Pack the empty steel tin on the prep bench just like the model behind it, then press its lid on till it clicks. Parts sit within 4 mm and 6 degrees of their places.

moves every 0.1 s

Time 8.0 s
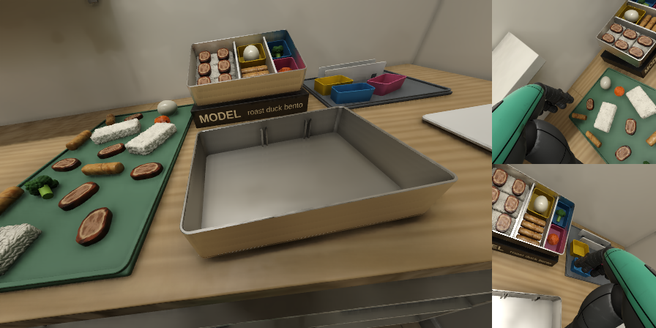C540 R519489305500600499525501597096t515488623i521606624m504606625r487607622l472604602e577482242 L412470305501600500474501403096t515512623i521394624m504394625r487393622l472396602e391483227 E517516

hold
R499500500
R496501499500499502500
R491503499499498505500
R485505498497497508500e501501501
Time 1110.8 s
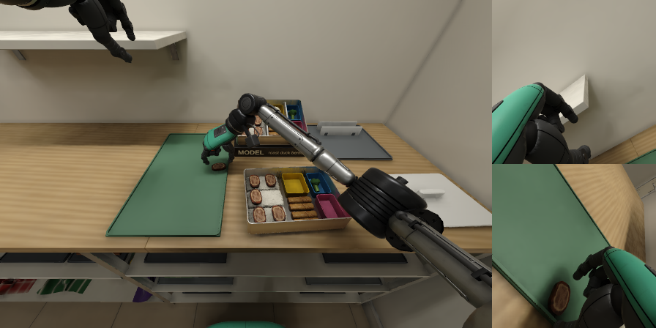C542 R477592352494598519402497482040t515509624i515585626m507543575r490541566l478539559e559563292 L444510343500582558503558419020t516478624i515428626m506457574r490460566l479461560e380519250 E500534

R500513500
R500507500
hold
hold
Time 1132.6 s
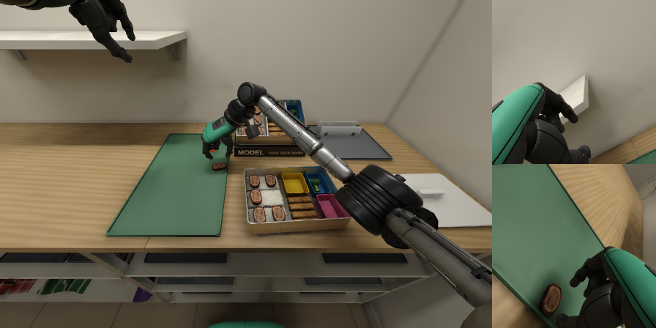C542 R477585352495598520402499482024t515518625i515571626m506543574r490540565l479539559e557561292 L444510343500582558503558419020t516478624i515428626m506457574r490460566l479461560e380519250 E500534

Rt500505500i500494500m500501501
Rt500505500i500494500
Rt500505500i500493500
Rt500505500i500493500
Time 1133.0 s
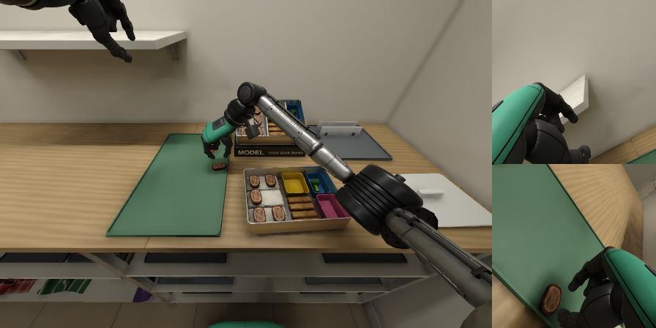C542 R477585352495598520402499482015t515524625i516563626m506544574r490540566l479539559e557561292 L444510343500582558503558419020t516478624i515428626m506457574r490460566l479461560e380519250 E500534

R500497500t500505500i501493500
R500493500t500505500i501493500
R500489499t500505500i501493500
R500486499t499504500i500496500
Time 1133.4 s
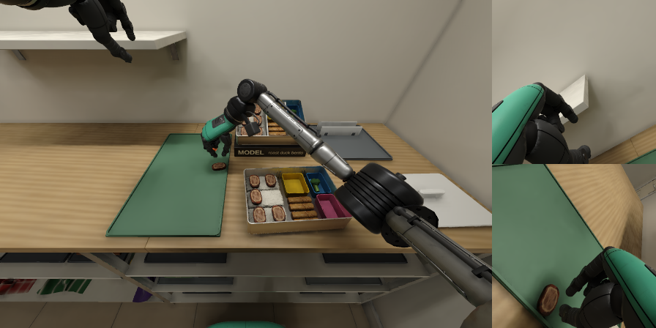C542 R477583352495598520402499482005t516530625i516555626m506544575r490540566l479539559e557560293 L444510343500582558503558419020t516478624i515428626m506457574r490460566l479461560e380519250 E500534

R499489500500501500500t500497500i499512499
R497494501t500490500i498521500
R497499501499501500500t500485500i499525500
Rt500483500i499520500
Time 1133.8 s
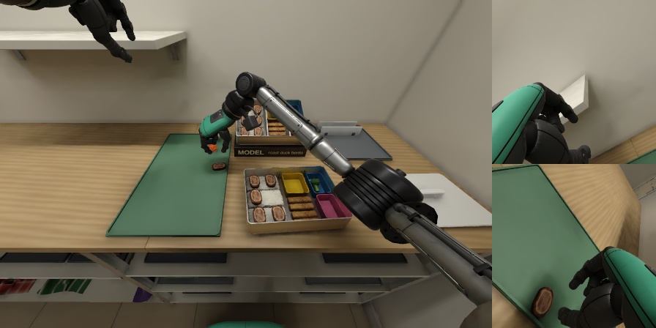C542 R476580352495598520402499483021t515522625i515572626m506544575r490540566l479539559e556558293 L444510343500582558503558419020t516478624i515428626m506457574r490460566l479461560e380519250 E500534

Rt500486500i500513499
Ri500507499
hold
hold
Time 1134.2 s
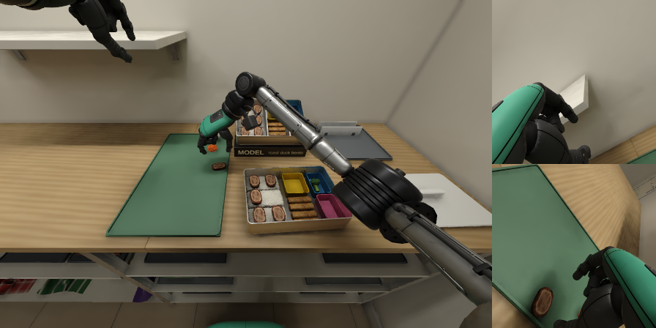C542 R476580352495598519401499483041t515509625i515585625m506544575r490540566l479539559e556558293 L444510343500582558503558419020t516478624i515428626m506457574r490460566l479461560e380519250 E500534

hold
R500500500
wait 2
R502506500
R504512500500500501500
R504519500
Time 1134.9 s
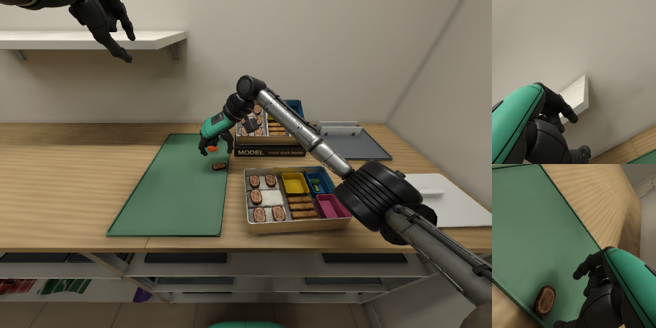C542 R477582352495598519401498483041t515508625i515585625m506544575r490540566l479539559e557560293 L444510343500582558503558419020t516478624i515428626m506457574r490460566l479461560e380519250 E500534

R501523499
R500525499
R500524500
R500519500
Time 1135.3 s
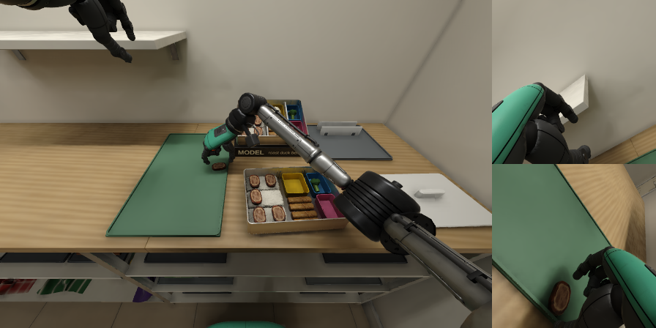C542 R477592352495598519401498483041t515508625i515585625m506544575r490540566l479539559e557564291 L444510343500582558503558419020t516478624i515428626m506457574r490460566l479461560e380519250 E500534

R500513500
R500506499
hold
hold
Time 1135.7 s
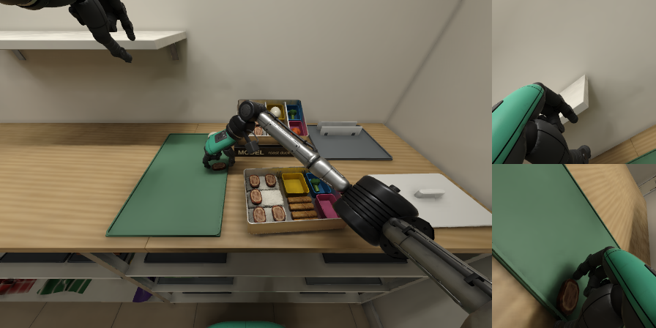C542 R477596352495598519401498483041t515508625i515585625m506544575r490540566l479539559e557566290 L444510343500582558503558419020t516478624i515428626m506457574r490460566l479461560e380519250 E500534

R500500500
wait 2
R500501500t500502500i500497500
Rt500504500i500495500
Ri500495500
Rt500503500i500495500
R501501500500500500500t500503500i500495500
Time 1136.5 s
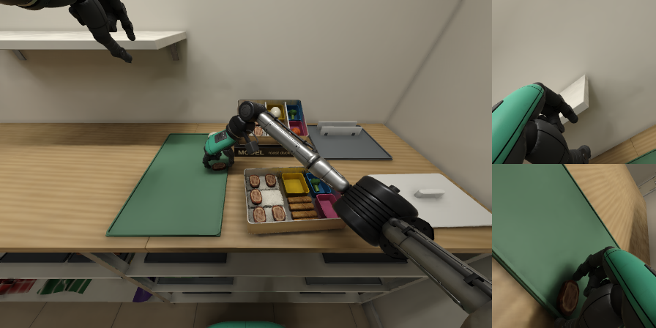C542 R477596352494598519402498483037t515512625i515583625m506544575r490540566l479539559e557566290 L444510343500582558503558419020t516478624i515428626m506457574r490460566l479461560e380519250 E500534

Ri500495500
Rt500498500
Ri501495500
Ri501495500
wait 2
Ri500495500
hold
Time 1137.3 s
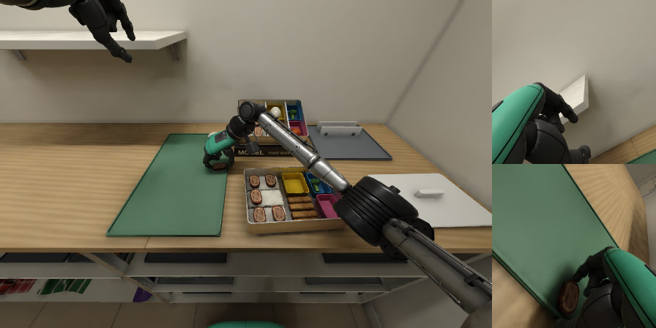C542 R477596352494598519402497483036t515510625i514580625m506544575r490540566l479539559e557566290 L444510343500582558503558419020t516478624i515428626m506457574r490460566l479461560e380519250 E500534

hold
Ri501495500
R501501501i501495500
hold
Ri501495500
Ri500495500
hold
Rt500502500i500497500m500500499
Ri501497500m500500498r500500499l500500499
Rm500500498r500500498
Rt500502500m500500498
Rl500500499
Ri501496500
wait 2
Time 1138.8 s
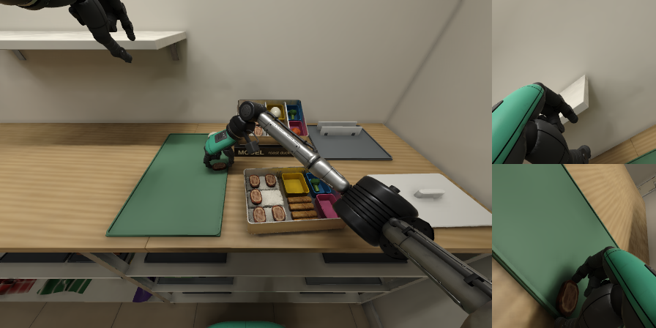C542 R477596352494598519402497483034t515512625i515579626m506544572r490540564l479539558e557566290 L444510343500582558503558419020t516478624i515428626m506457574r490460566l479461560e380519250 E500534

R501495500
R501488500500500499500
R500478500
R500473500500500498500i500497499
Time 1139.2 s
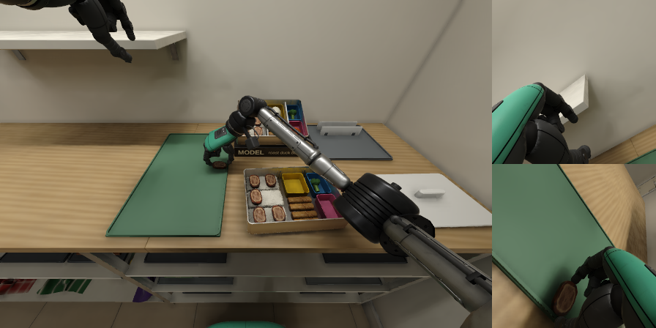C542 R477591352495598519401498483032t515513625i516576626m506544572r490540564l479539557e557564291 L444510343500582558503558419020t516478624i515428626m506457574r490460566l479461560e380519250 E500534

R499472500t500502499i500497499
R499482499
Rt500503500i500498501m500500503r500500502l500500502
Rt500505500i500497500
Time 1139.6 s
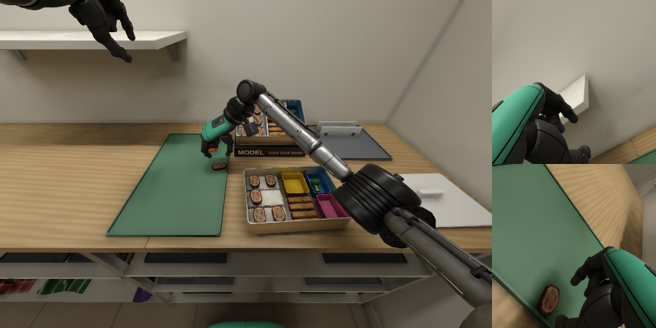C542 R477584352496598519401499483028t515515624i516574625m506544572r490540564l478539558e556560293 L444510343500582558503558419020t516478624i515428626m506457574r490460566l479461560e380519250 E500534

Ri500496500m500500502
Rt500505500i500495500
Rt499504500i499496500
Rt499504500i499496500
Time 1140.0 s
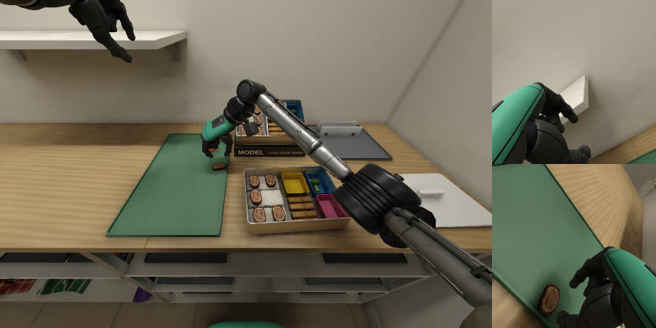C542 R477584352496598519401499483020t515521624i516569626m506544574r490540566l478539559e556560293 L444510343500582558503558419020t516478624i515428626m506457574r490460566l479461560e380519250 E500534

Rt500504500i500495500
R500498500t500504500i500495500
R500495500t500504500i500495500
R500491499t500504500i500495500
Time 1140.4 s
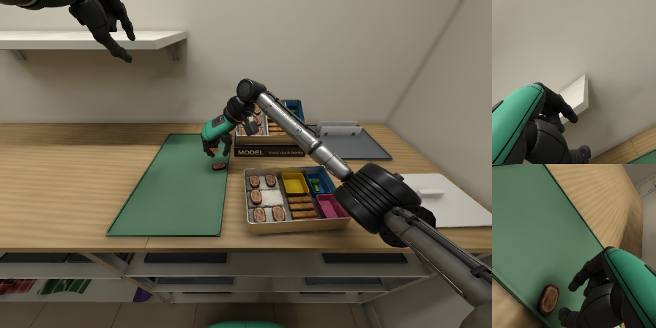C542 R477583352496598519401499483013t515525624i515564626m506544574r490540566l478539559e556560293 L444510343500582558503558419020t516478624i515428626m506457574r490460566l479461560e380519250 E500534

R500488499t500504500i500495500
R499488500t500498500i500507500
R498494501t500491500i500514500
R497501501t500485500i500520500
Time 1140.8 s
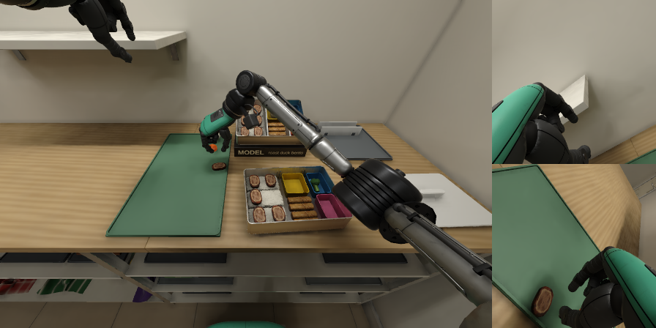C542 R477579352496598519401499483015t515525624i515567626m506544574r490540566l478539559e555558293 L444510343500582558503558419020t516478624i515428626m506457574r490460566l479461560e380519250 E500534

Rt500483500i499518500
hold
hold
Ri500502500
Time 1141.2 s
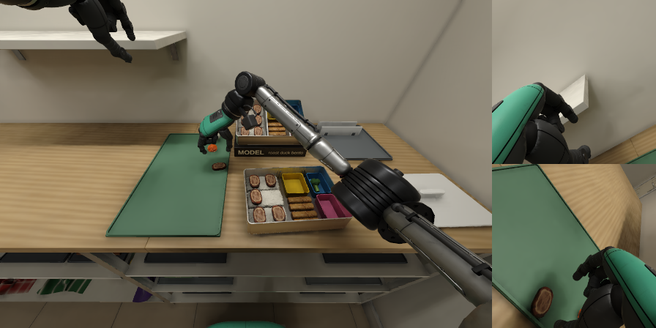C542 R476580353496598519401499483040t515509624i515584626m506544574r490540566l478539559e555558293 L444510343500582558503558419020t516478624i515428626m506457574r490460566l479461560e380519250 E500534

hold
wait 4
R503506499500499501500
R504513499500498502500
R504520499
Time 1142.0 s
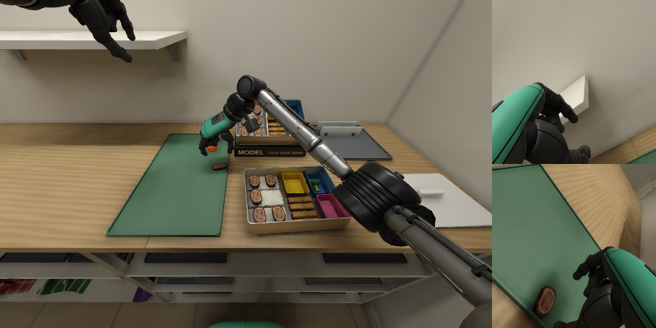C542 R477583352494598519402498481042t515508624i515585626m506544574r490540566l478539559e556560293 L444510343500582558503558419020t516478624i515428626m506457574r490460566l479461560e380519250 E500534

R502522500
R501525500
R500524500
R500520500
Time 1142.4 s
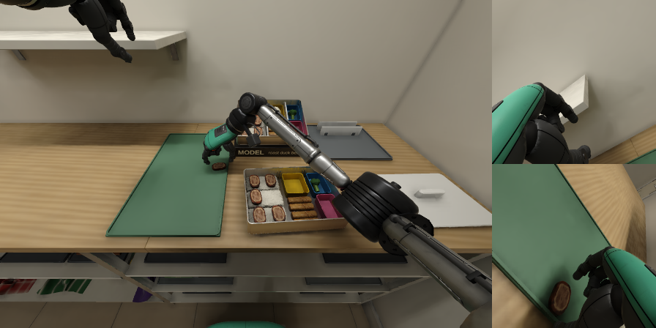C542 R477592352494598519402498481042t515508624i515585626m506544574r490540566l478539559e557565291 L444510343500582558503558419020t516478624i515428626m506457574r490460566l479461560e380519250 E500534

R500513500
hold
R500502499
hold
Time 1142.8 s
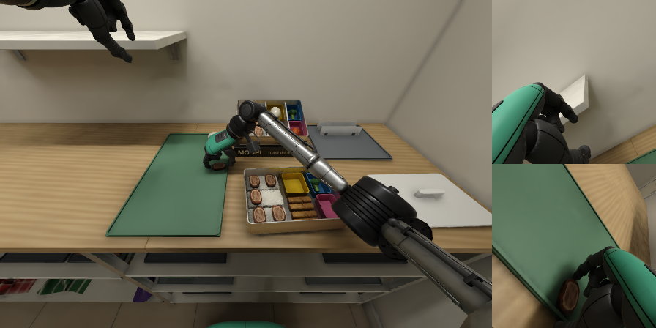C542 R477596352494598519402497481042t515508624i514585626m506544574r490540566l478539559e557566290 L444510343500582558503558419020t516478624i515428626m506457574r490460566l479461560e380519250 E500534

hold
R500500500
Rt500503500i501499500
R500500500500500500500t500505500i501497500
Rt500505500
Rt500504500i500496500
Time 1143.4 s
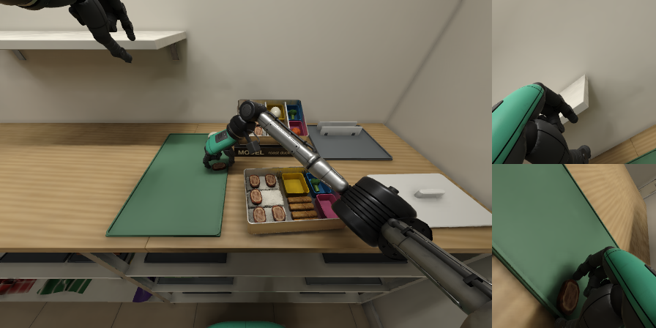C542 R477596352493598519402497481036t515513624i515584626m506544574r490540566l478539559e557566290 L444510343500582558503558419020t516478624i515428626m506457574r490460566l479461560e380519250 E500534

Rt500503500i500496500
Rt500503500i500496500
R500500500t500503500i500495500
Rt500499500
Ri500495500
Ri500495500
Ri501494500
hold
Rt500502500i501497500
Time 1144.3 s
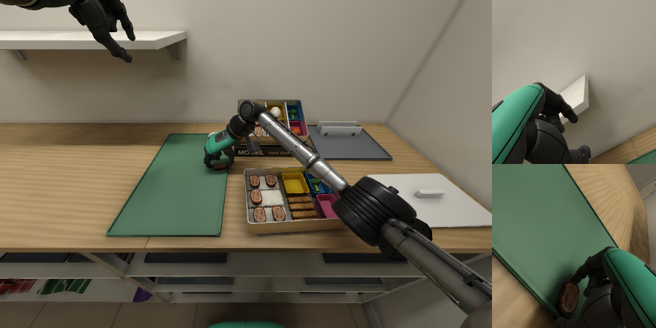C542 R477596352493598519402497481033t515513624i515579626m506544574r490540565l479539559e557566290 L444510343500582558503558419020t516478624i515428626m506457574r490460566l479461560e380519250 E500534

Rm500500499r500500499l501500499
Rt500503500m500500498
Rr500500498l500500498
Rm500500498
Ri500496500l500500499
hold
R500499500
R500494500i501496499
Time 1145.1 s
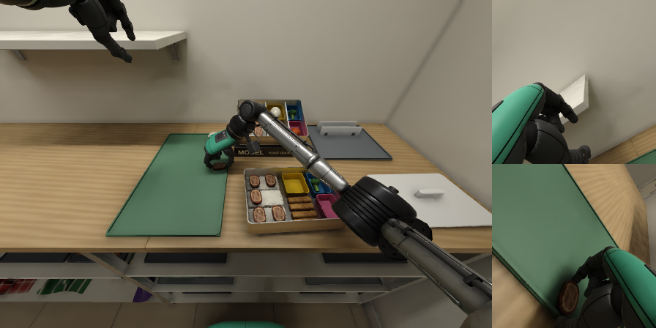C542 R477595352494598519402497481032t515514624i514578626m506544571r490540564l479539557e557566290 L444510343500582558503558419020t516478624i515428626m506457574r490460566l479461560e380519250 E500534

R500487500
R500478500500500499500
R500474500t500502500
R500481500i500498500
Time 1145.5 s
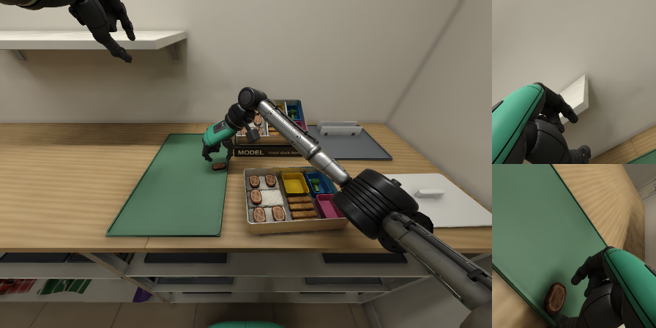C542 R477587352495598519402498481028t515516624i515575625m506544571r490540564l479539557e556563292 L444510343500582558503558419020t516478624i515428626m506457574r490460566l479461560e380519250 E500534

hold
Rt500503500m500500503r500500502l500500502
Rt500505500i500496500
Rt500505500
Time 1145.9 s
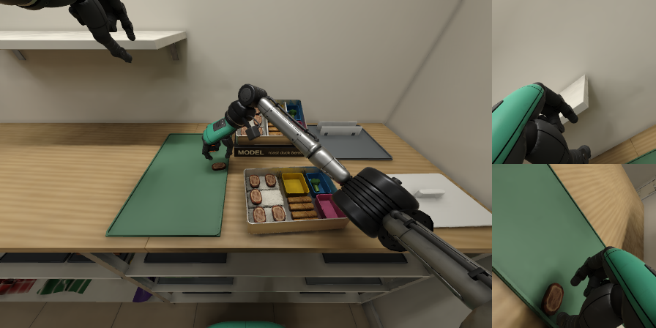C542 R477586352495598519402498481023t515520624i515572625m506543574r491540565l479539559e556562292 L444510343500582558503558419020t516478624i515428626m506457574r490460566l479461560e380519250 E500534

Rt500505500i500496500
Rt500505500i500497500
Rt500505500i500497500
R500498500t500505500i500497500
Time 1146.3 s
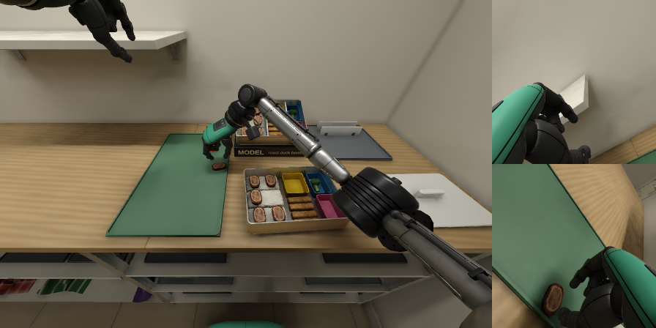C542 R477586352495598519402498481016t515525625i516569625m506543574r490540566l479539559e556562292 L444510343500582558503558419020t516478624i515428626m506457574r490460566l479461560e380519250 E500534

R500494500t500505500i500497500
R500489500t500505500i500497500
R500484499t500505500i500496500
R499484499500500499500t500493500i500504500
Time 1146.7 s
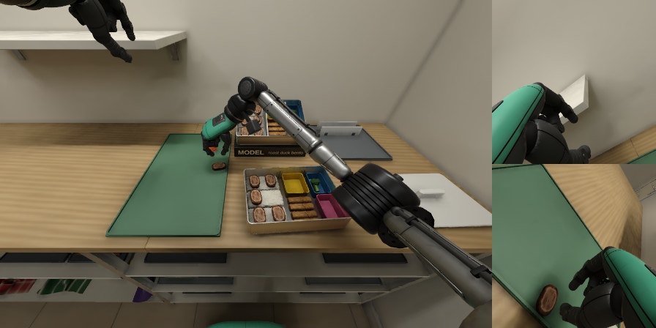C542 R477582352495598519402498481008t515531625i516565625m506543574r490540566l479539559e556560293 L444510343500582558503558419020t516478624i515428626m506457574r490460566l479461560e380519250 E500534

R497490500500501499500t499486500i499511500
R496496501t500481500i499517500
R497500500500501500500t500484500i499515500
hold
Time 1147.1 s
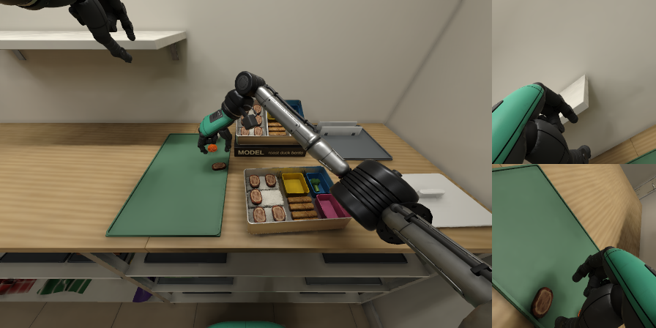C542 R476580352496598519402499483037t515511625i515583625m506544574r490540566l479539559e554559293 L444510343500582558503558419020t516478624i515428626m506457574r490460566l479461560e380519250 E500534

hold
hold
hold
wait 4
R503505500500500501500
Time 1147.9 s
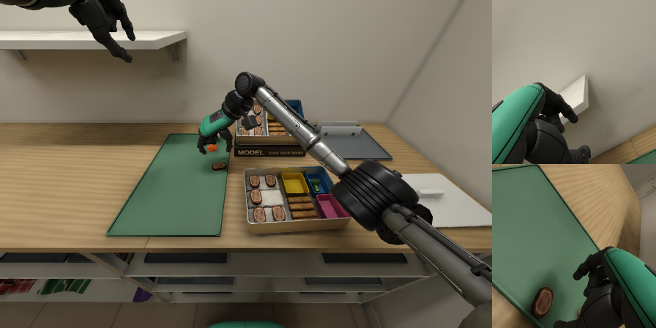C542 R476580352496598519402499483041t515509625i515585625m506544574r490540566l479539559e555559293 L444510343500582558503558419020t516478624i515428626m506457574r490460566l479461560e380519250 E500534

R504512500500499502500
R504519500
R502523500
R501525500
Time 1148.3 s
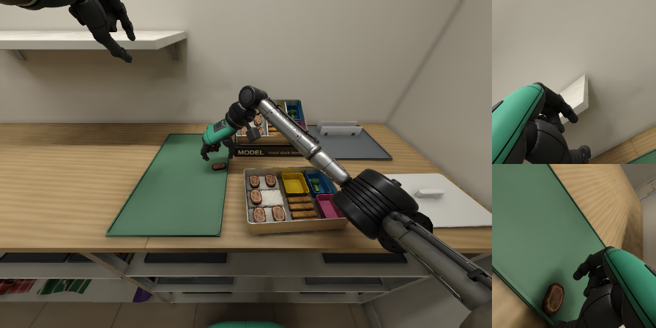C542 R477588352494598519402497482041t515508625i515585625m506544574r490540566l479539559e556563292 L444510343500582558503558419020t516478624i515428626m506457574r490460566l479461560e380519250 E500534

R500524500
R500519500
R500513499
R500506500
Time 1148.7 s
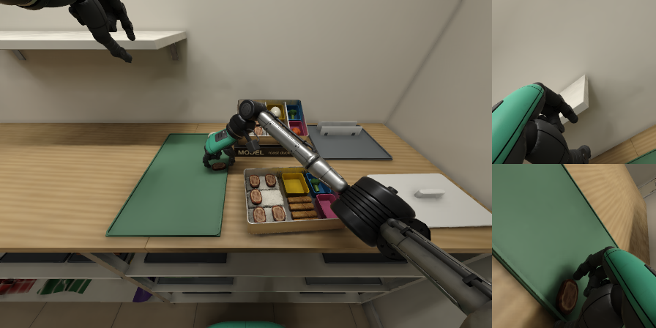C542 R477596352494598519402497482041t515508625i515585625m506544574r490540566l479539559e556566290 L444510343500582558503558419020t516478624i515428626m506457574r490460566l479461560e380519250 E500534

R500502500
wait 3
Rt500502500i500497500
Rt500505500i500495500
hold
R500501500i501495500
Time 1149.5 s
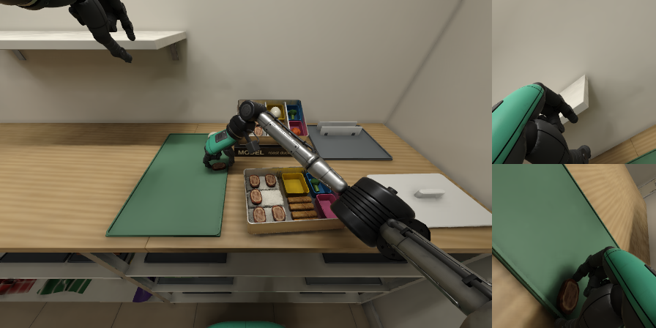C542 R477596353494598519402497482035t515512625i514581625m506544574r490540566l479539559e556567290 L444510343500582558503558419020t516478624i515428626m506457574r490460566l479461560e380519250 E500534

Rt500503500i501495500
Rt500498500
Ri500495500
Ri500495500
Ri500495500
R501501500i500495500
hold
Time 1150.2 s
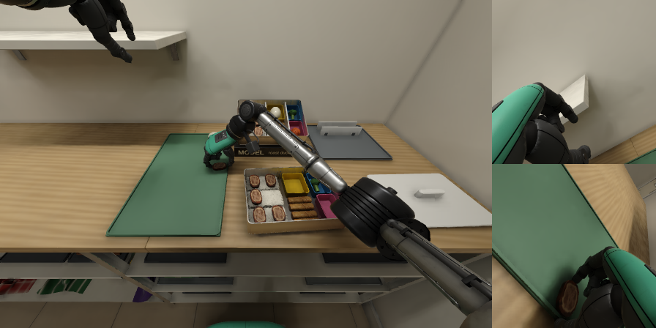C542 R477596353493598519402497482035t515511625i514579625m506544574r490540566l479539559e556567290 L444510343500582558503558419020t516478624i515428626m506457574r490460566l479461560e380519250 E500534

Rt500501500i501499500
Rt500502500i501497500m500500499l500500499
Rm500500498r500500499
Rr500500498
Rt500502500m500500498l501500499
hold
R501500500
R501495500
R500488500500500499500
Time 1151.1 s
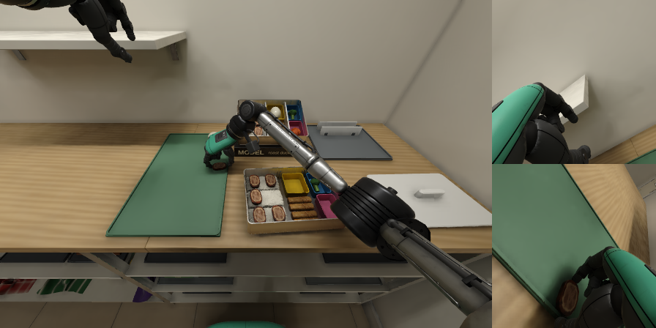C542 R477595352494598519402497482033t515513625i515578626m506544571r491540564l479539558e556566290 L444510343500582558503558419020t516478624i515428626m506457574r490460566l479461560e380519250 E500534

R500478500
R500472500501500499500t500501500i500496500
R500476499t500502500i500497500
R500487500500500499500i500497500
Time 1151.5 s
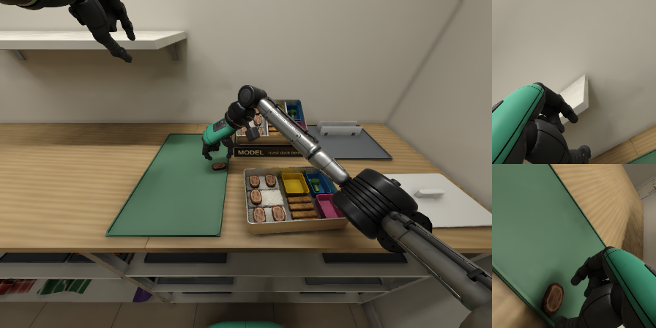C542 R477586353495598520402499482030t515514625i515574626m506544571r491540564l479539558e556562292 L444510343500582558503558419020t516478624i515428626m506457574r490460566l479461560e380519250 E500534

R500497500t500503500i500496500m500500503r499500502l500500502
Rt500505500i500494500
Rt500506500i500494500
Rt500506500i500494500r500500501
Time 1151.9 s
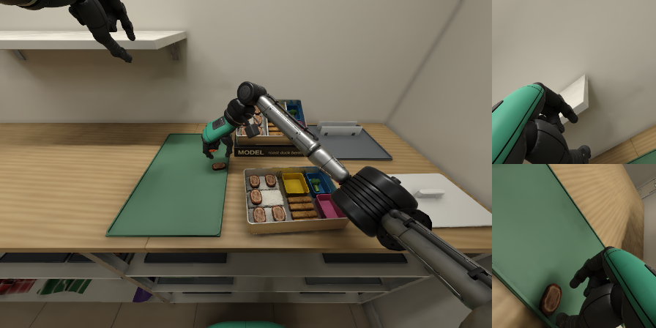C542 R477585353496598519402499482022t515519625i515569626m506543574r490540566l479539560e555562292 L444510343500582558503558419020t516478624i515428626m506457574r490460566l479461560e380519250 E500534

Rt500506500i500494500
Rt500505500i500494500
Rt499506500i500494500
R500498500t500506500i501494500
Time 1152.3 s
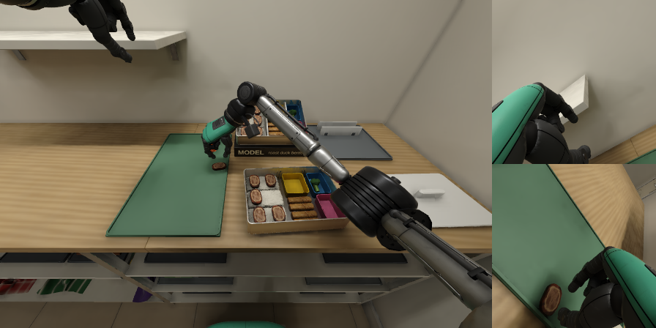C542 R477585353496598519402499482013t515525625i515562626m506544574r490540566l479539560e555562292 L444510343500582558503558419020t516478624i515428626m506457574r490460566l479461560e380519250 E500534

R500494500t500506500i501494500
R500490500t500506500i501494500
R500487499t500506500i501494500
R499488499t500498499i499508499
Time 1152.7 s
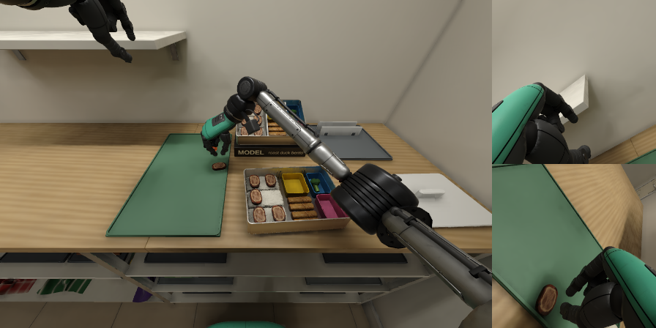C542 R477582353495598520402499482002t515533625i517555626m506544574r490540566l479539560e555560293 L444510343500582558503558419020t516478624i515428626m506457574r490460566l479461560e380519250 E500534

R497492500500501500500t500491499i499515499
R497498501500502500500t500484499i499521499
R498500500t500482500i499521500
Rt500483500i499517500
